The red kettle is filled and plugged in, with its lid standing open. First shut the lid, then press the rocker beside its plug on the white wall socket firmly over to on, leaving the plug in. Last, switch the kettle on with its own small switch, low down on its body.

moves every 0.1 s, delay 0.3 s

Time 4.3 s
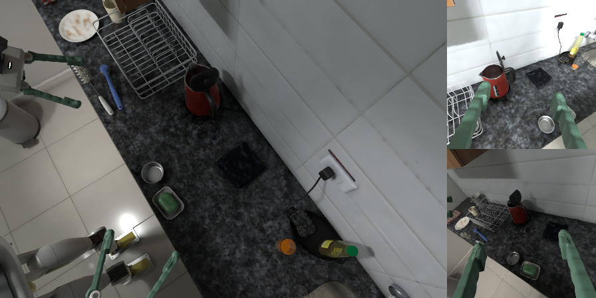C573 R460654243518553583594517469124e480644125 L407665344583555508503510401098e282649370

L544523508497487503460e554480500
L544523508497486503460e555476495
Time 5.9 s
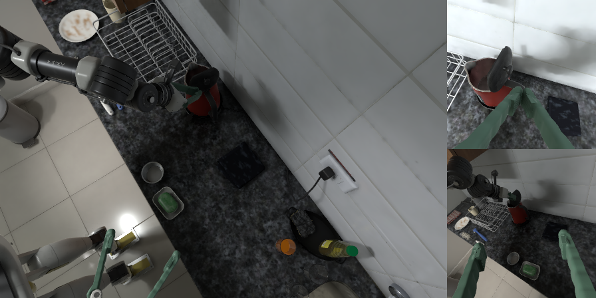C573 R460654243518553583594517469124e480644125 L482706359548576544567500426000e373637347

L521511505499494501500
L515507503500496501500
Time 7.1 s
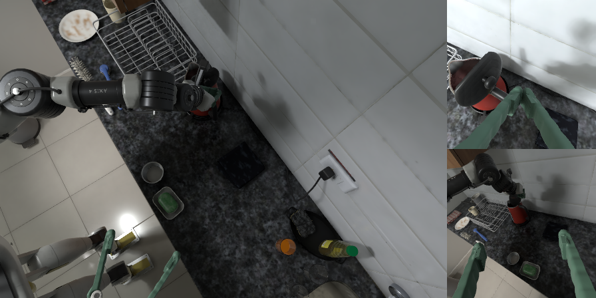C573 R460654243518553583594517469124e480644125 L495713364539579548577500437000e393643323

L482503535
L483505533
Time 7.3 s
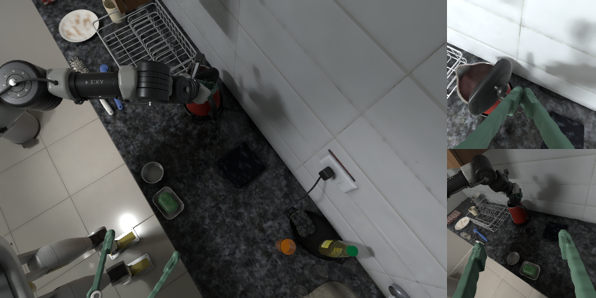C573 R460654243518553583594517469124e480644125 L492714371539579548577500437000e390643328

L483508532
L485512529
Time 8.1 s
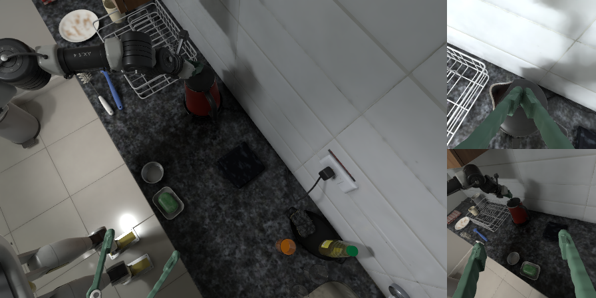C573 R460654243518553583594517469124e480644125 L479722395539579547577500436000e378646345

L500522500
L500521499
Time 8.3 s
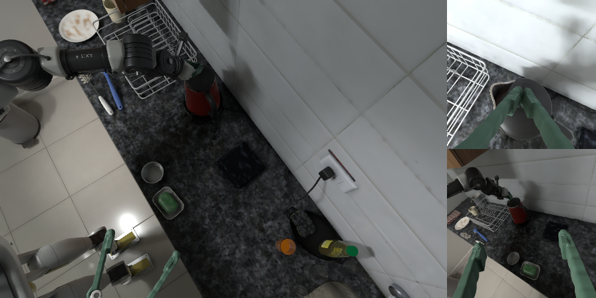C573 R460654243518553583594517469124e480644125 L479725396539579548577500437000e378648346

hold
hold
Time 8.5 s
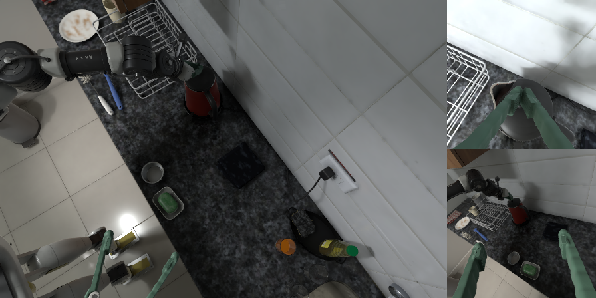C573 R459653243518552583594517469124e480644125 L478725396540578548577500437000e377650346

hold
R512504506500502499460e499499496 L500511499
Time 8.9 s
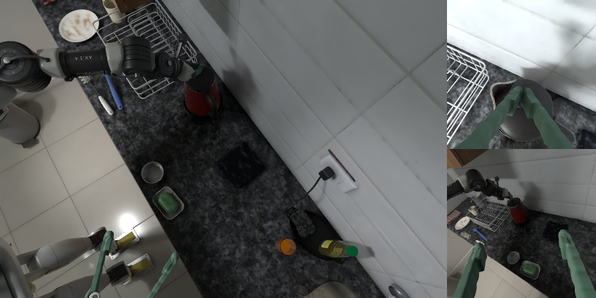C573 R459654242518553583594517469124e480645125 L478725396540578549577500437000e377650346

R540517510500507498460e499506495 L490471487500502501500
R542518509501508497460e501512501 L482472476500503500500
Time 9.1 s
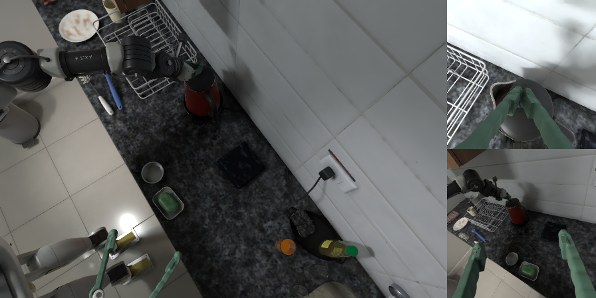C573 R462656244520552583593516467123e480645124 L478725396540578548577500437000e377650346

R542521510501508497460 L475489467499505501500e472492521
R545522512501508497460 L473502464499506500500
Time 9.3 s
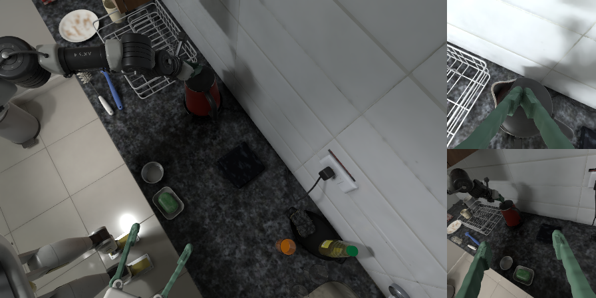C573 R471659247524553582592515464098e480645123 L478722395539579548577500436000e376648347

R549524514500509497460 L473512464499506501500
R551526514500509497460 L475524466499507501500
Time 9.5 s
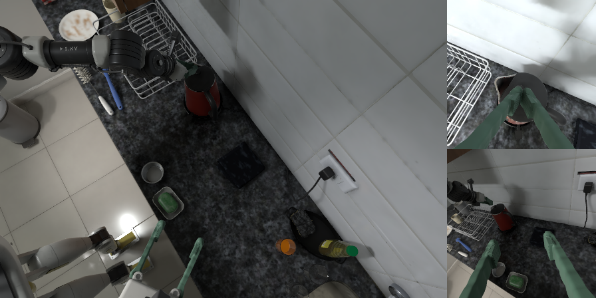C573 R479663248529552580590513459070e480647123 L473717389541579547575500434000e371643350

R550524513501509497467 L479532469499508501500
R550524512500509496500 L482542475499508501500
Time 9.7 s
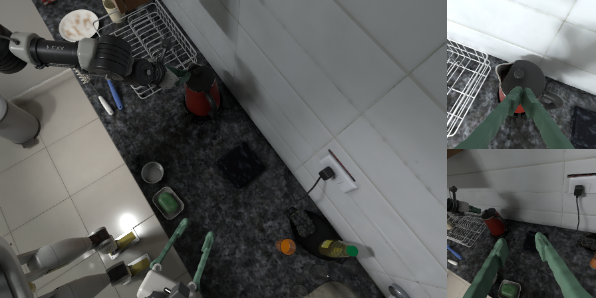C573 R489667251535551579588512454041e481651124 L467717381543578545572500431000e364642356

R550524512500509496500 L487547481499508501500
R550525513501509497500 L491550487499508501500e491523507
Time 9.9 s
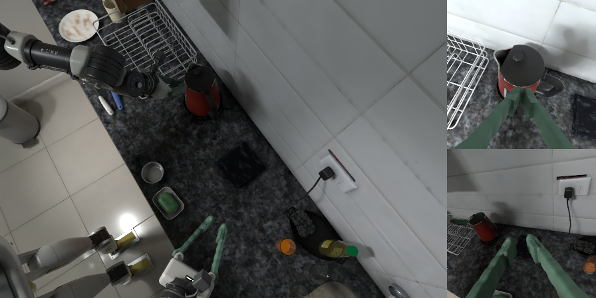C573 R500673254540550576585510448012e482655126 L462723374545579542568500427000e359644359

R550526514501509497500 L493550490499508500500e493523505
R550525513500510497500 L493548491499507500500
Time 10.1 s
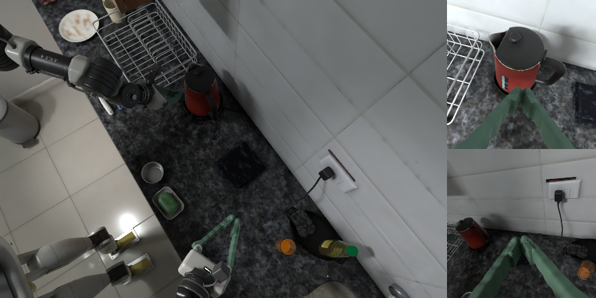C573 R510677257547549573582508443000e482659129 L458732369547579539564500423000e356648362

R550523512500510496500 L494544491499506500500
R549524513501509496500 L495536493500505500500
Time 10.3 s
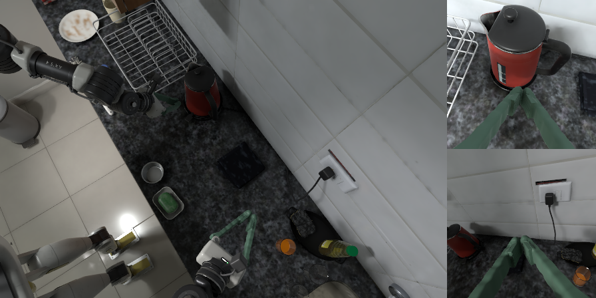C573 R521683260552548571578507438000e483663132 L457742366549579536559501419000e354653363

R549525513501509496500 L496528495500504500500
R550524512501509497500 L498516497
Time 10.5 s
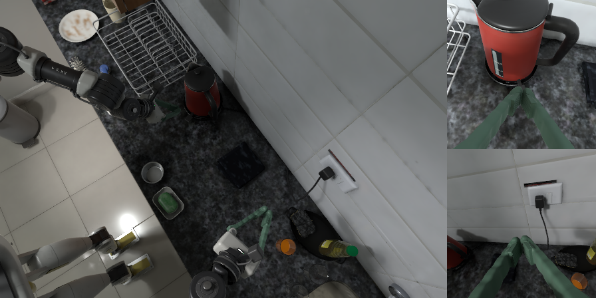C573 R532688263558547567574505433000e484667136 L455752364550580533555500417000e353659364

R549524513501509497500
R547523512501508496500 L500501499500501500500
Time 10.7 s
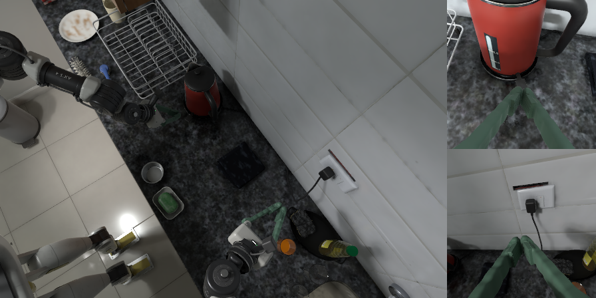C573 R543693265563546563569503428000e484670141 L454760363551580532552501415000e352663364

R543522511500508496500
R536517509500507497500 L499500500
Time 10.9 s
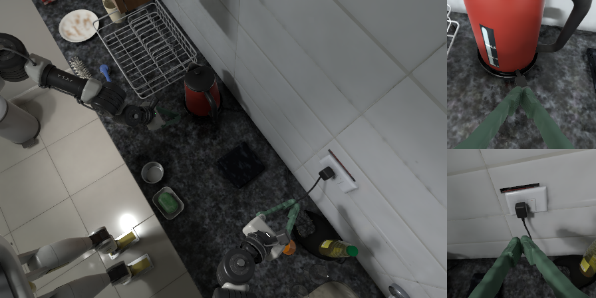C573 R553698268568544559565503424000e485673146 L454762363552580531551500414000e352666364

R526512507501505498500
R514507504501503499500
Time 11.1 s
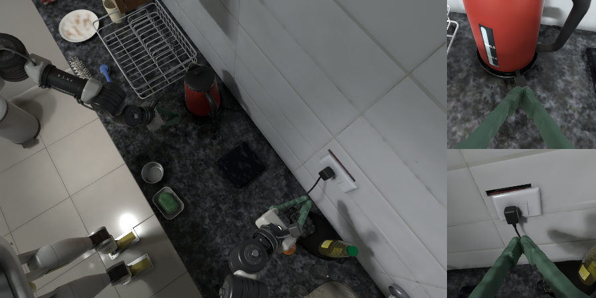C573 R563703271572543555560501420000e485675152 L454762362552580531551500414000e351666364

R505503502
hold
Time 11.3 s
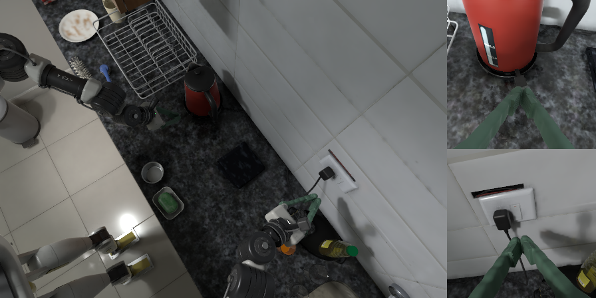C573 R571706272575542551557500418000e484676158 L454762362552580531551500414000e351666364

L500501500
hold
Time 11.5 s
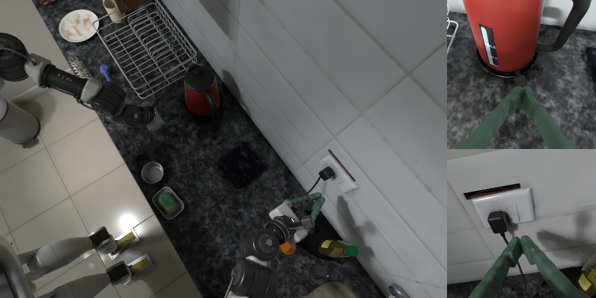C573 R573707273576541550555500417000e484677161 L454762362552580531551500414000e351666364

hold
R507503505
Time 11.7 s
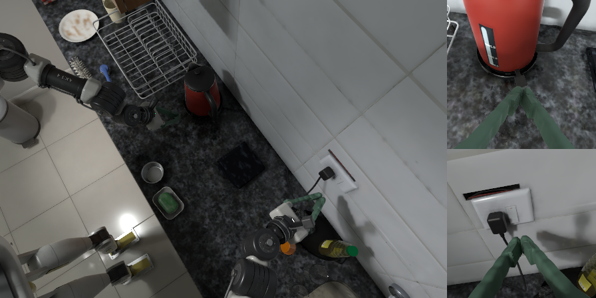C573 R573707273576541550555500417000e484677162 L454762362552580531551500414000e351666364

R514506510
R519506513
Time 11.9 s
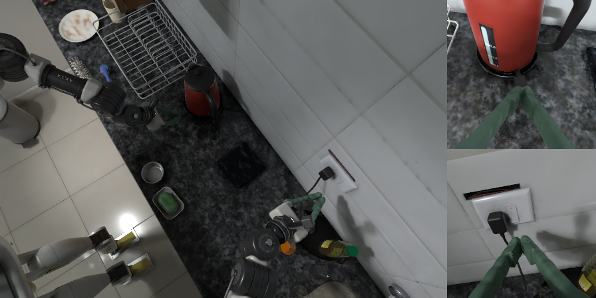C573 R573707273576541550555500417000e484677162 L454762362552580531551500414000e351666364

R521505514
R520503513
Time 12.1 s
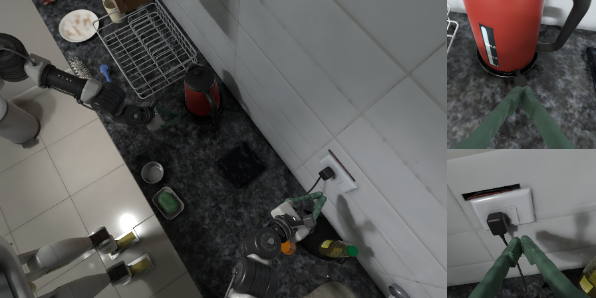C573 R575708275576541550555500417000e484677163 L454762362552580531551500414000e351666364

R517501511
R514499509
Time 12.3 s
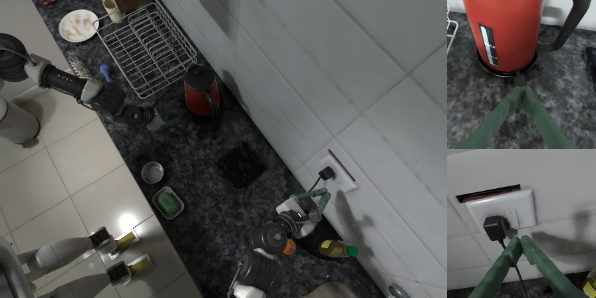C573 R579709277576541550555500417000e484677168 L454762362552580531551500414000e351666364

R512500508
R512501507 L500500500
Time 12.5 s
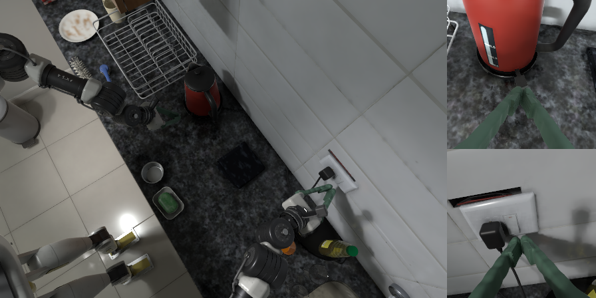C573 R583710280576541550555500417000e483676174 L454763362552580531551500414000e351666364

R511500507
R503503501500500500510
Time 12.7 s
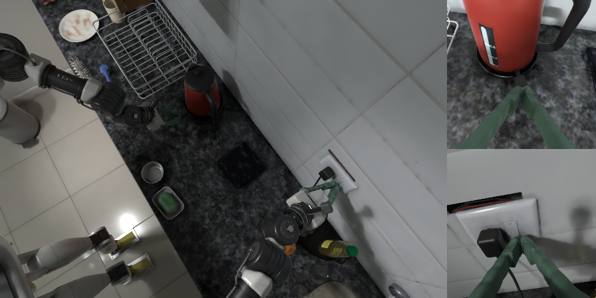C573 R586710282576541551555500417000e482675180 L454762362552580531551500414000e351666364

R501500501500500500505
hold
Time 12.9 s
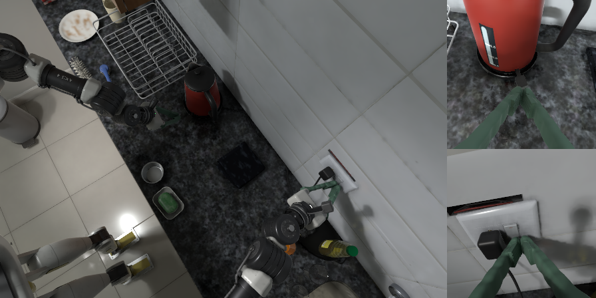C573 R587709282576541550555500417000e482674181 L454762362552580531551500414000e351666364

hold
hold
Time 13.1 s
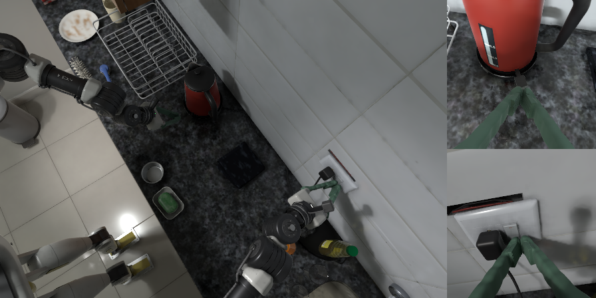C573 R587710283576540551556500417000e481675182 L454762362552580531551500414000e351666364

R492501494 L508506505
R481500487 L516511509
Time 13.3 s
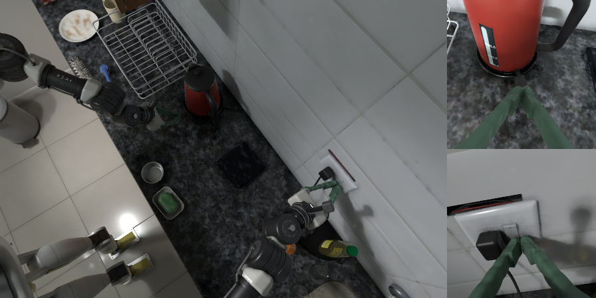C573 R587709283576541551556500417000e482674182 L454762362552580531551500414000e351666364

R472498480499500502500 L521514511
R466495477498500503540 L522514511
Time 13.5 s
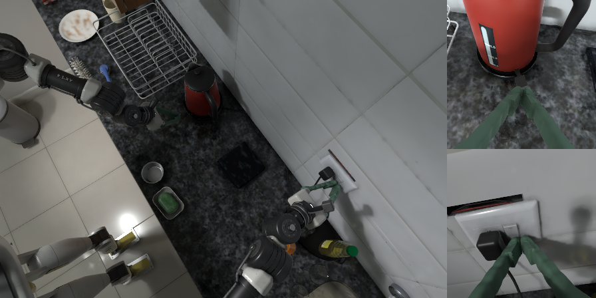C573 R586709283576541551555500417000e481674182 L454762363552580531551500414000e351666364

R460493474496500506540 L517518509
R456494473495500509540 L510520506
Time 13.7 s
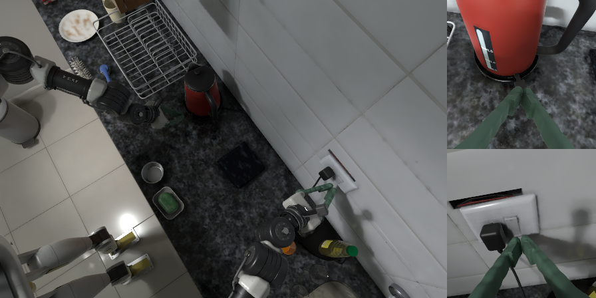C573 R581710279576541550555500417000e483676175 L458766365552580531551500414000e354667363

R457492472494500510540 L504519503
R459493473493500510540 L501516501
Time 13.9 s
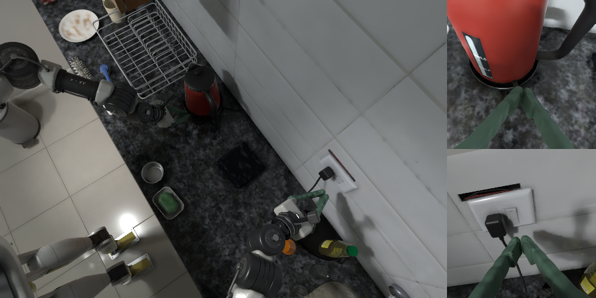C573 R574708274575544550555500417000e484676166 L463769368552580531551500414000e357670361

R467493477494500508540 L500514499
R475495483495500507540 L499514500
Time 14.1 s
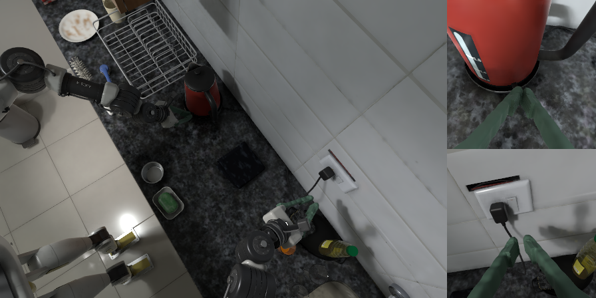C573 R564707268572550548555501417015e485676159 L465773369552580531551500414000e360673359

R487499490496500505540 L500512500
R496500497498500502540
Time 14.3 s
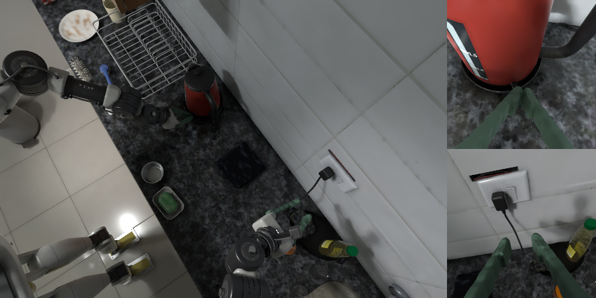C573 R556705263569557546555500417043e485675155 L465776369552580531551500414000e360675358

R501501501499500501540
R501501501500500501531
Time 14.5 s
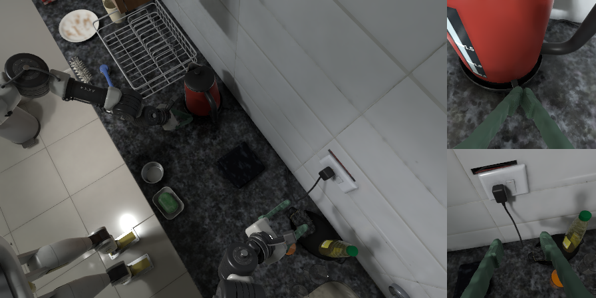C573 R551704259566561544555500417072e485673154 L465778368552580531551500414000e361677357

R501500501
hold
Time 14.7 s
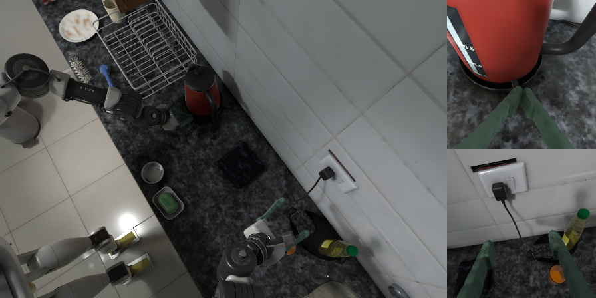C573 R551704259566562543555500417101e485673154 L465778368552580531551501414000e361677357

hold
hold
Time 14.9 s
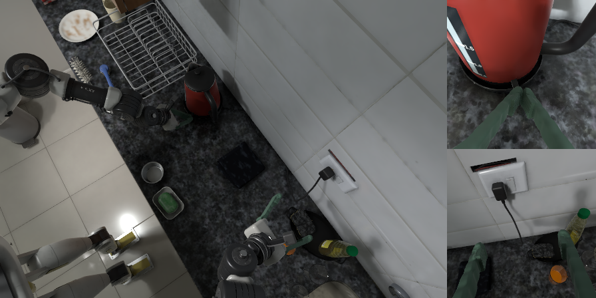C573 R551704259565562544555500417124e485672154 L465778368552580531551501414000e361677357

R502501502
hold
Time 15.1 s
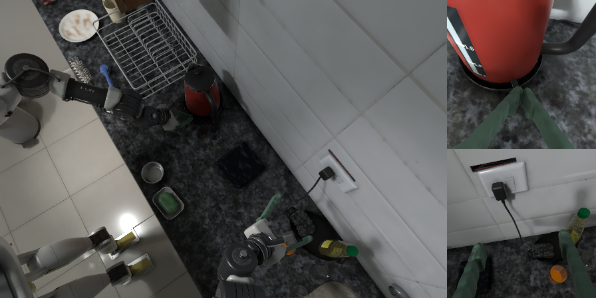C573 R551704259565562544555500417124e485672154 L465778368552580531551501414000e361677357

hold
hold
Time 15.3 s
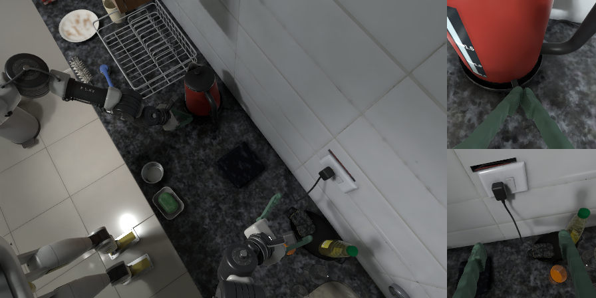C573 R551704259565562544555500417124e485672154 L465778368552580531551501414000e361677357

L498496499
L495486498500500500540
L492473496500500500540e490480510
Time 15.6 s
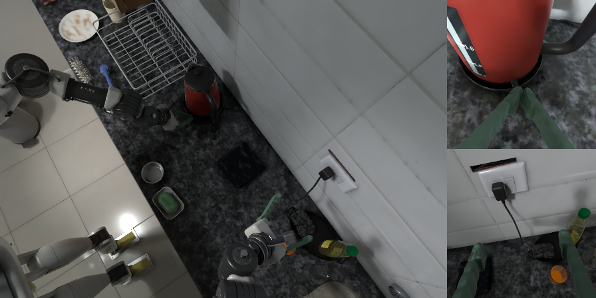C573 R551704259565562544555500417124e485672154 L465778368552580531551501414000e361677357

L486465492500500500540e487475512
L479463488500500500540
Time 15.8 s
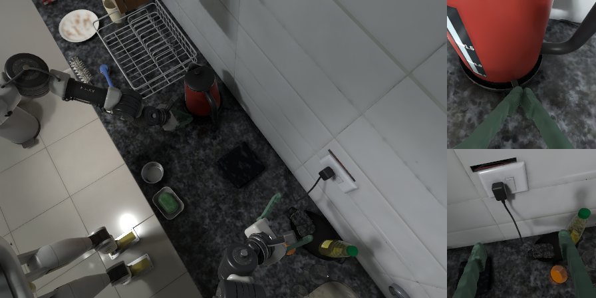C573 R551704259565562544555500417124e485672154 L464778368552580531551501414000e360676357

L475465485500500500540
L473466485499500500540
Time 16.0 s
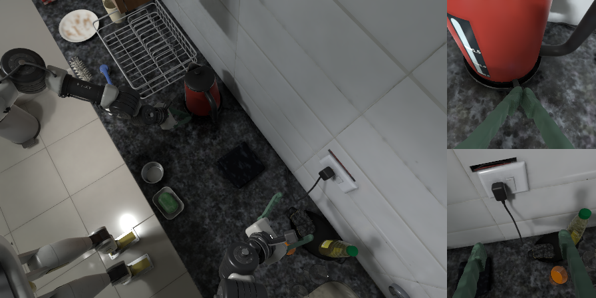C573 R551704260565562544555500417124e485672154 L463773367552580531551501414003e358673360

L472467484499500501540
L474469485500500501540
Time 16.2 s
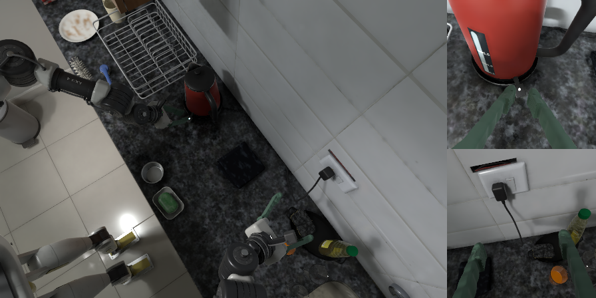C573 R551704259565562544555500417124e485672154 L458765365552579531551501414028e354667363

L476473486500500501540e488481505
L481479489500500501538
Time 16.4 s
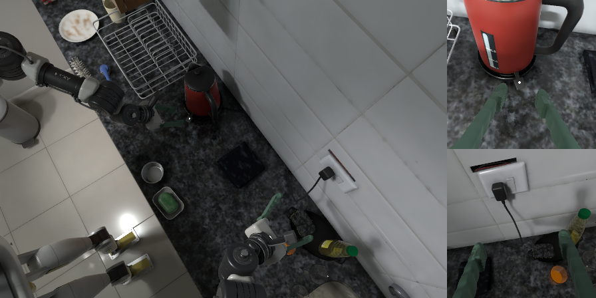C573 R551704259565562544555500417124e485672154 L453757361553579531551500414057e349663365

L487485492
L493493497
